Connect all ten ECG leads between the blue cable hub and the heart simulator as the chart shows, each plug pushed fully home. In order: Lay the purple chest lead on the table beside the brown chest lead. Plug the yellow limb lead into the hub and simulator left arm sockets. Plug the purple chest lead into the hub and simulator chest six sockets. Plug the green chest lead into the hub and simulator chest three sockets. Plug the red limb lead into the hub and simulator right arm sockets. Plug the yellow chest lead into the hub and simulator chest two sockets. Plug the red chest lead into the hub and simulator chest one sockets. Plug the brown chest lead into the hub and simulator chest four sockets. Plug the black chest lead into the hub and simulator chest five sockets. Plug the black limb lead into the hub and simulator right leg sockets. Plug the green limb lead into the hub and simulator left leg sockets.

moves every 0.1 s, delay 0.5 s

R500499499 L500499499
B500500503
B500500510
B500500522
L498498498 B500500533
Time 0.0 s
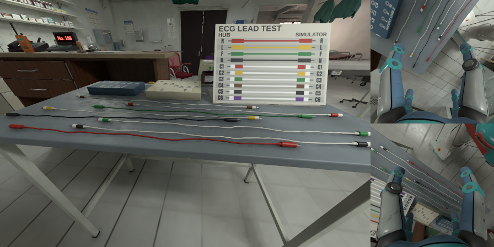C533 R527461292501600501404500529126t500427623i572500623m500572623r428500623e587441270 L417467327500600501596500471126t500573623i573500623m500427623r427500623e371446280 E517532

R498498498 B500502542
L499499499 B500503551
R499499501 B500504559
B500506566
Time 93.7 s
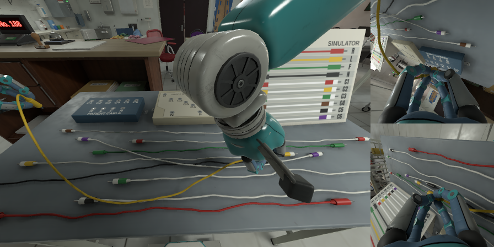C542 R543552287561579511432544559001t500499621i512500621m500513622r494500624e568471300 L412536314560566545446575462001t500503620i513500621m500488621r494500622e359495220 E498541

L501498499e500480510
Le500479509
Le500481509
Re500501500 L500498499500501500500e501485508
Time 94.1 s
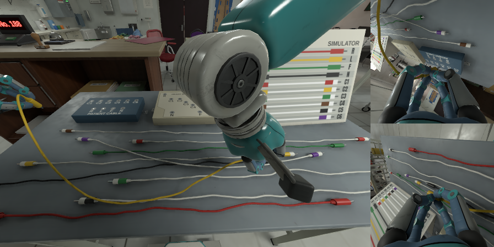C542 R543552287561579512432544559001t500499621i512500621m500513622r494500624e568471300 L412537313560566545446575462001t500503620i513500621m500488621r494500622e356481224 E498541

Le502486507
Le502486507
Le502487507
L500498500e502488506
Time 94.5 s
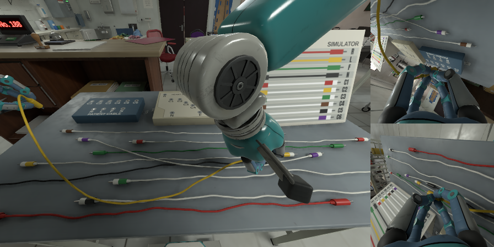C542 R543552287561579511432544559001t500499621i512500621m500513622r494500624e568471300 L412537313560566545446575462001t500503620i513500621m500488621r494500622e356471228 E498541

Le502488506
Le502490506
L501498499e503489508
Le503490507
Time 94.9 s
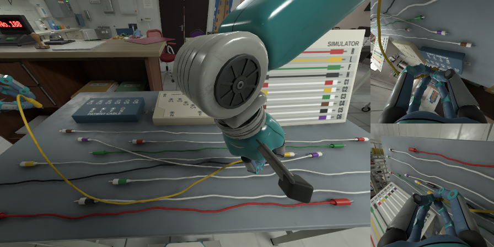C542 R543552286561579511432544559001t500499621i512500621m500513622r494500624e568471300 L412537313560566544445575462001t500503620i513500621m500488621r494500622e356464231 E498541

Le503491507
Le503492507
R500495502501501501500 L501495501501499500500e503490506
R497484512503504504500 L503483508500496499500e504487506
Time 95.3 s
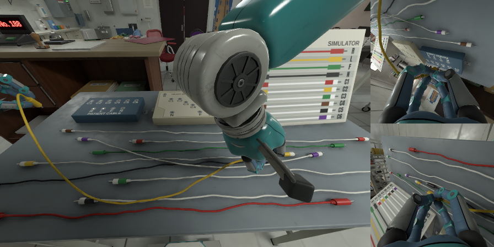C542 R543552287561579511432544559001t500499621i512500621m500513622r494500624e569471300 L411536313560567544445575462001t500503620i513500621m500488621r494500622e357460234 E498541

R494471524506507508500 L506469515499493497500
R494465531508511511500 L508462518498490495500
R493462533511515514500 L509459520497486494500
R492459535513517516500 L510459524497484494500
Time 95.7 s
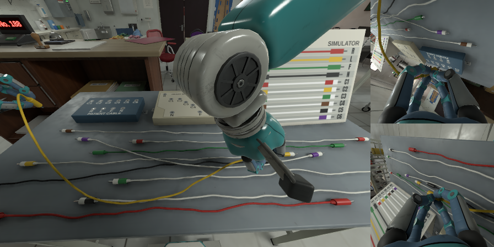C542 R543552287561579511432544559001t500499621i512500621m500513622r494500624e569471300 L412536313560567544445575462001t500503620i513500621m500488621r494500622e359456237 E498541

R492457537514518518500 L512459529497482493500
R492457539515520520500 L513461535496481492500
R492457541516521521500 L513465541496480491500
R491458545517522521500e519482492 L514471547496479491500
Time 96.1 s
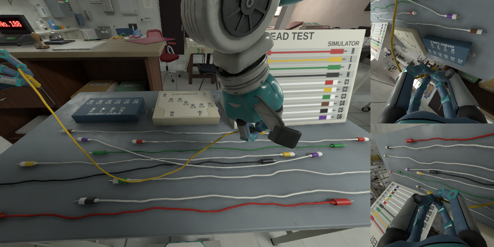C542 R540540297551585512436528571001t500499621i512500621m500513622r494500624e575463300 L414524320558564550455576454001t500503620i513500621m500488621r494500622e360449238 E498541

R489460547518523522500e515486493 L515478550496478491500
R488462551518523523500e510491495 L515486553496478491500
R488467553518523523500t500519485i472500479m500471478r533500470e505497498 L515497553496478491500t500482485i471500477m500528477r531500471
R487474556517523522500e499503501 L512516547496478491500t500479483i468500473m500531473r534500467e536510543
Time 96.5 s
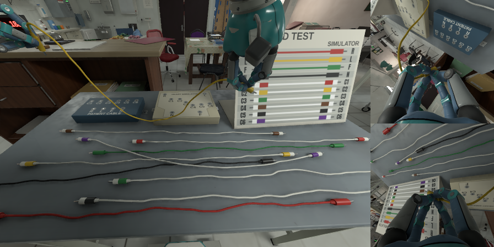C542 R536522314531593520456495590001t500499621i512500622m500513622r494500624e587452298 L419508334549562561477577440001t500503620i513500621m500488621r494500622e366437244 E498541

R486482557517522521500t500521482i469500474m500468474r536500465e492509504 L509533538497478491500t500477480i465500469m500534469r536500462e525527539
R486496557517521520500t500523480i466500471m500466470r538500461e488517507 L503547522496479492500e511539529
R487511554516520520500t500524478i465500468m500464468r539500458e485525508 L501551506496481492500e498545519
R492532541515519519500 L500549485497482493500e484545505
